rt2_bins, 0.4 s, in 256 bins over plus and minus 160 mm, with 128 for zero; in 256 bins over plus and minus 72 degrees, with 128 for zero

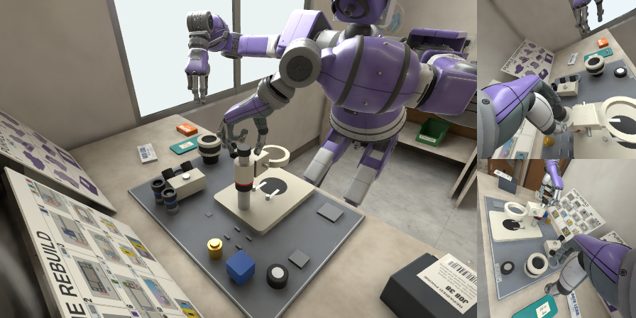R 447 -310 217, 0 -1 -100, 76 65 -1, 54, tips 15 13 125, 23 82 125, 6 81 125, -10 40 66. L 570 2 207, 0 0 -100, -46 89 0, 43, tips 15 -18 125, 23 -75 125, 6 -76 125, -10 -40 66. Base. Camera 932 361 514, -58 -60 -55, -72 69 -1

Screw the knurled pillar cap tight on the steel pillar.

0 128 128 128 128 128 128 111 128 128 128 128 128 128 128 128 128 128 128 128 128 128 128 128 128 128 172 128 123 128 128 132 128 128 132 128 128 128 128 128 128 128
